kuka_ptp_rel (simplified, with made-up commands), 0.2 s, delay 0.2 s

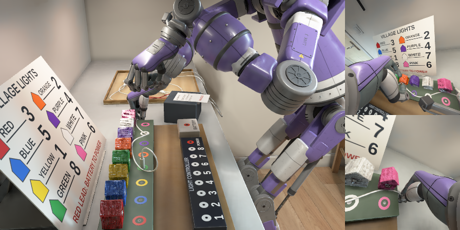R joints 97 -14 -95 62 -143 92 -72, 530 148 31, 0 0 -100, 89 -46 0, 0, tips 14 42 126, 16 52 126, 7 44 74, -10 40 66. L joints 56 54 -14 123 37 -102 67, 501 318 189, 10 -14 -99, -81 -58 0, 13, tips 17 -27 106, 17 -67 107, 6 -43 74, -10 -41 66. Torso joints 421. Base. Camera 469 1103 465, -4 -92 -40, -100 5 -1

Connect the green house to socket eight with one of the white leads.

R: PTP_REL {A1 -0.47, A2 0.06, A3 1.11, A4 -0.99, A5 -0.20, A6 3.17, A7 6.20}
R: GRIP(0.2)
R: SET_thumb({thumb_x 0.8, thumb_y 4.7, thumb_z -1.5})
R: SET_index({index_x 0.5, index_y -0.1, index_z -1.2})
L: GRIP(12.4)
